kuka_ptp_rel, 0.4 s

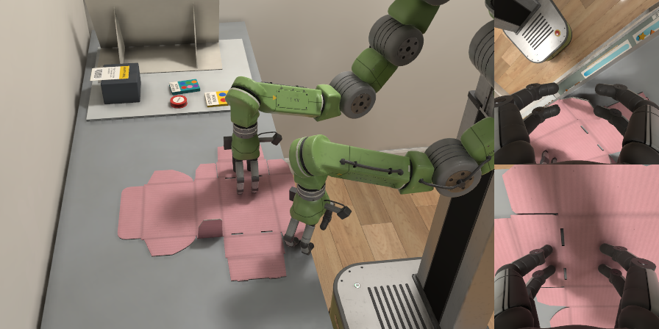R joints -18 24 4 83 124 143 51, 537 -52 16, 1 0 -100, 0 100 0, 70, tips 18 -43 145, 18 43 145, -18 43 145, -18 -43 145. L joints 0 -29 66 70 126 146 -6, 416 181 29, -7 -8 -99, 62 78 -10, 48, tips 19 32 130, 18 -32 131, -18 -32 131, -18 34 131. Torso joints 711. Base. Camera 668 1069 987, -9 -77 -63, -99 12 0

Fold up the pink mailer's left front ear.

R: PTP_REL {A1 -0.07, A2 0.01, A3 0.01, A4 -0.01, A5 -0.06, A6 0.04, A7 0.03}
R: GRIP(68.9)
L: PTP_REL {A1 3.25, A2 -1.05, A3 -0.87, A4 1.02, A5 0.86, A6 -1.39, A7 -2.29}
L: GRIP(47.4)
L: SET_ring({ring_x 0.0, ring_y -0.9, ring_z 0.0})
